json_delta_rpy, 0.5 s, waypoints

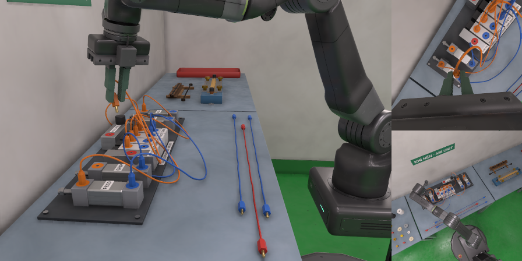R 685 224 1035, 20 -10 -97, -75 -65 -9, 14. Base. Camera 457 857 1194, 9 -93 -34, -100 -9 -1

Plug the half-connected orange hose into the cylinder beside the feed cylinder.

{"arm": {"position": {"x": 77.6, "y": -31.6, "z": -36.7}, "rotation": {"roll": -18.2, "pitch": -11.5, "yaw": 7.5}, "grip": 0.00}, "base": {"forward": 0.0, "left": -0.1, "turn_left": 0.0}}
